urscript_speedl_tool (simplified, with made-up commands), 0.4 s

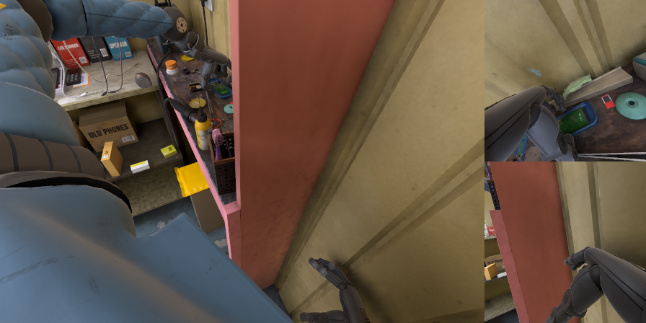R 161 595 119, -67 60 45, 33 -31 89, 96, tips 17 -13 122, 29 106 123, 6 107 125, -18 107 121. L -73 388 657, 1 100 0, -79 0 -62, 27, tips 17 -15 108, 27 -75 108, 6 -43 71, -13 -42 61. Camera 1386, 0 76 65, 100 0 0

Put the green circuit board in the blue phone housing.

right: speedl(in_tool([0.000, 0.001, 0.000, 0.00, 0.00, 0.00]), a=5)
right: rq_move(0)
right: set_thumb([0.000, 0.000, 0.000])
right: set_index([0.000, 0.000, 0.000])
right: set_middle([0.000, 0.000, 0.000])
right: set_ring([0.000, 0.000, 0.000])
left: speedl(in_tool([-0.008, -0.004, -0.050, 0.02, 0.03, -0.10]), a=5)
left: rq_move(172)
left: set_thumb([0.000, 0.000, 0.000])
left: set_index([0.000, -0.001, 0.002])
left: set_middle([0.000, -0.001, 0.005])
left: set_ring([0.000, 0.001, 0.005])
